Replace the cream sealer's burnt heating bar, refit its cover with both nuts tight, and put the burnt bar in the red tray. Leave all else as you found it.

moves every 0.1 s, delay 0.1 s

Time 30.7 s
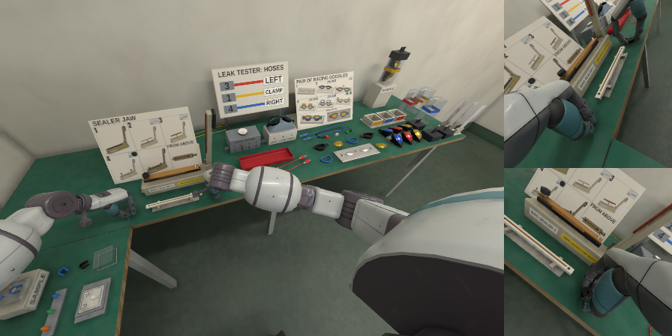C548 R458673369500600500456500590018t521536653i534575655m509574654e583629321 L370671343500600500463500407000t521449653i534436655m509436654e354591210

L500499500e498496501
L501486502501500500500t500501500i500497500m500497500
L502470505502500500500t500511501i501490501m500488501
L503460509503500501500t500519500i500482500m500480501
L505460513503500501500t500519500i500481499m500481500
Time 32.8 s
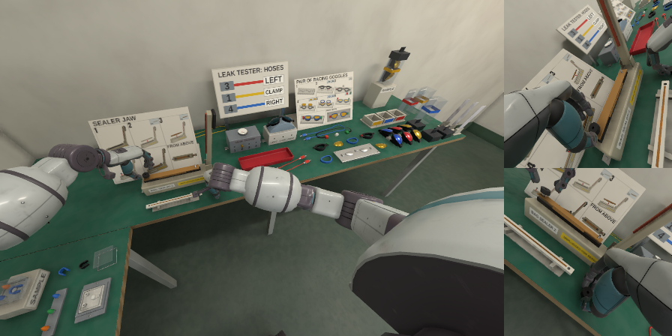C548 R458673369500600500456500590018t521536653i534575655m509574654e583629321 L383646378495599516462513408037t521470653i534414655m509413654e359587235

L511507508
Rt501508498i499494498m500497499 L520504506
L521502511t501495500
L517501519501500500500t501492500
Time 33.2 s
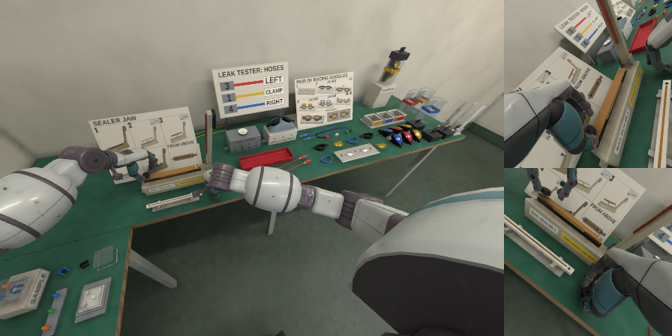C548 R458673369500600500456500590018t521536653i534575655m509574654e583629322 L388648381495599516463513408043t521476654i534414655m509413654e361589239

L503501524t499492499
L490501523t497494499
L480501514e502495511
L476500503t498500500
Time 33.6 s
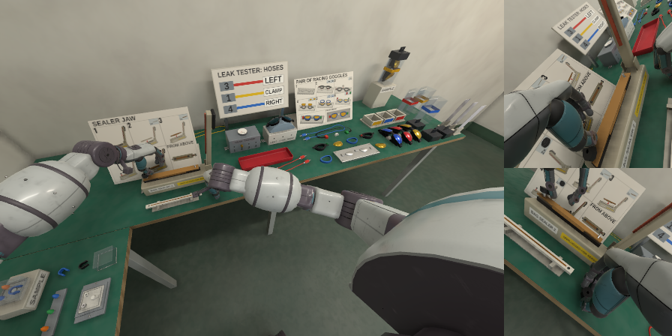C548 R458673369500600500456500590018t521536653i534574654m509574654e582629321 L388649389495599516463513408033t522467653i534414655m509413654e365589245

L478500491t499502500
L485500482t499504501
L498501478
L508500478499500500500t501503501
